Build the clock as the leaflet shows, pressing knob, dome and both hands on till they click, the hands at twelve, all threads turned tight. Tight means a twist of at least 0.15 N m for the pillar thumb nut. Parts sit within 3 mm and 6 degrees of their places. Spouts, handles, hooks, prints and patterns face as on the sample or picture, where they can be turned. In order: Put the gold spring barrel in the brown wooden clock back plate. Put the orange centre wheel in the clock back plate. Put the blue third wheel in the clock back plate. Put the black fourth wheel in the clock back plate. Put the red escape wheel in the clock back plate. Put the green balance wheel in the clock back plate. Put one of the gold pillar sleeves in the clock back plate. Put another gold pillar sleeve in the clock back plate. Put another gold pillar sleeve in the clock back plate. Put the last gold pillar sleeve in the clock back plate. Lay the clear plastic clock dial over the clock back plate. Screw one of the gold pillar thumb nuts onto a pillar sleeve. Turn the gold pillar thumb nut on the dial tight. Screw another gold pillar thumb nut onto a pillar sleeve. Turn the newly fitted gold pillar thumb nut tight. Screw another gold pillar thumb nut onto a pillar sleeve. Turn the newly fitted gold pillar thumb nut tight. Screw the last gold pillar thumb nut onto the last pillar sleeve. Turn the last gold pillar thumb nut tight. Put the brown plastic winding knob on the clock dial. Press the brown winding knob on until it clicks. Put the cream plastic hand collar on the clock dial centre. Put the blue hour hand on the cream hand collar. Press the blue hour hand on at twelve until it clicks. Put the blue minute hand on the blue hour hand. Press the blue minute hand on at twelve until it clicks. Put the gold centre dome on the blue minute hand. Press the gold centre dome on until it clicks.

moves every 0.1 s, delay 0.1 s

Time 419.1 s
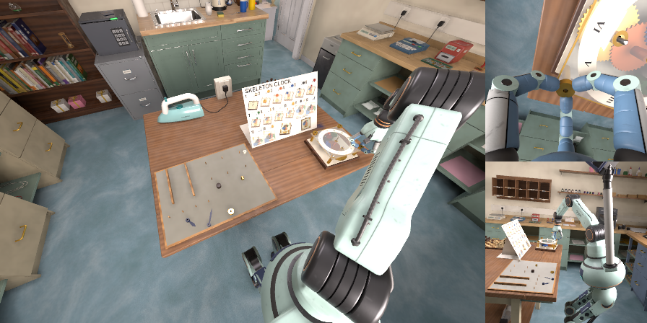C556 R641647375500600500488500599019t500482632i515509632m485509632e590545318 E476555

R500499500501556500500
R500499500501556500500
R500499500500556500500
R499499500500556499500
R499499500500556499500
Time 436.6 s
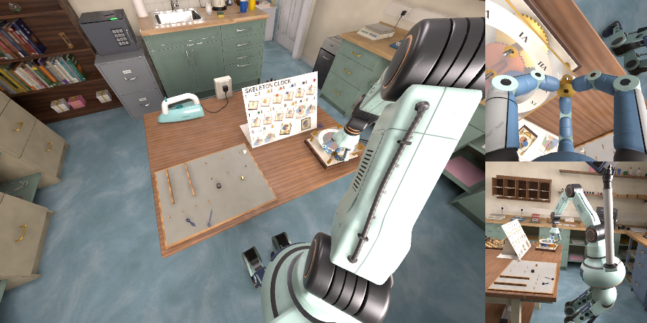C555 R605645363500600500422500438019t500482631i515508631m484508632e568526309 E476555

R501497500
R500496500
R500495500
hold
hold
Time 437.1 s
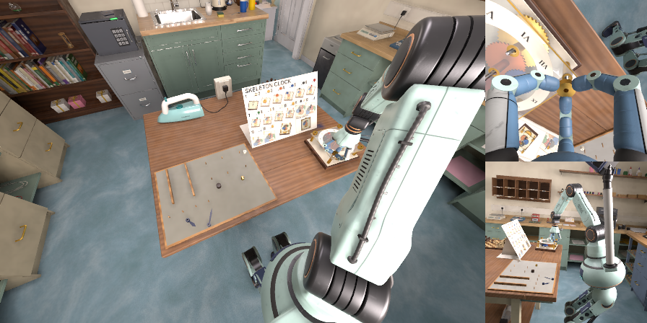C556 R605643363500600500422500438019t500482632i515508632m484508632e568525308 E476555

hold
R501500498
R501500497t500504498i495496497
R499502499
R497504500
R498505500
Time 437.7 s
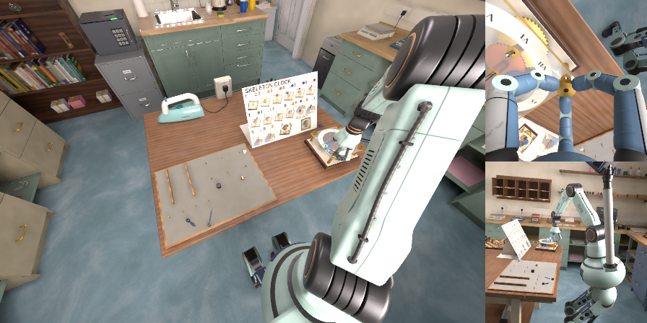C555 R605644363500600500422500438019t500482632i516508632m484508632e568525308 E476555

R500504500
R501503500t500502499i496498498m503499499
Rt500502499m504498498
hold
Rt500503498i494497497m505497497
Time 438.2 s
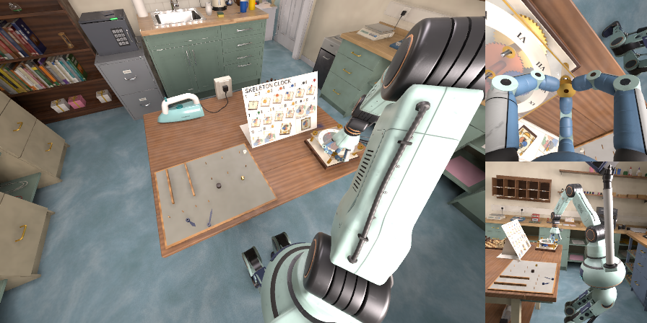C555 R605645363500600500422500438019t500482631i516508632m485509632e568525309 E476555

Rm506497497
R500499500
R500497500
R501496500
R501495500
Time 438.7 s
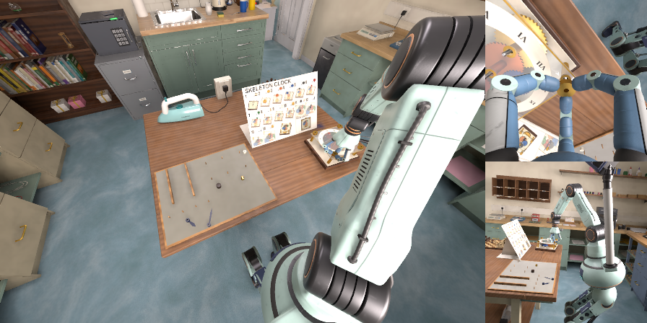C556 R605644362500600500422500438019t500482631i516508632m485508632e568525308 E476555

hold
hold
hold
R502500500
R503501499
R501503500
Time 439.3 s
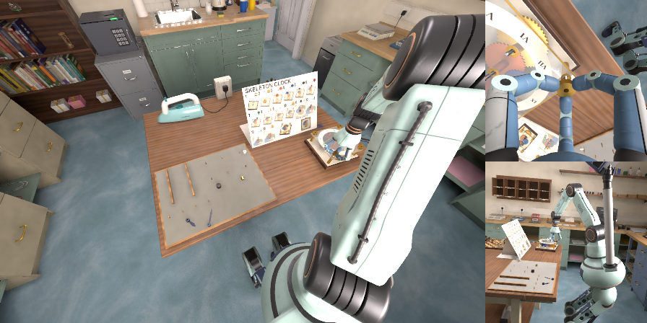C556 R605643362500600500422500438019t500482631i516508632m485508632e568525308 E476555

R497504501
R498504501
R500504500
R501503500
hold
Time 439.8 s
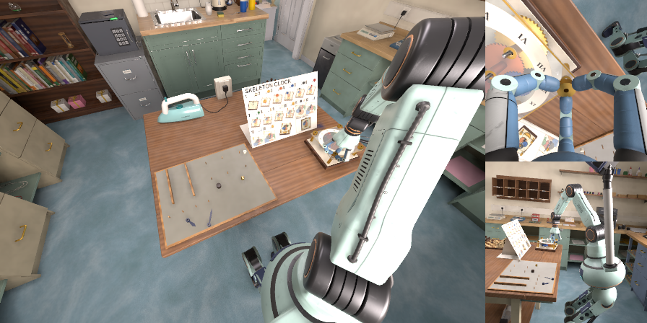C556 R605645363500600500422500438019t500482631i516508632m485508632e568525309 E476555

hold
hold
R500502500
R500504500
hold
hold
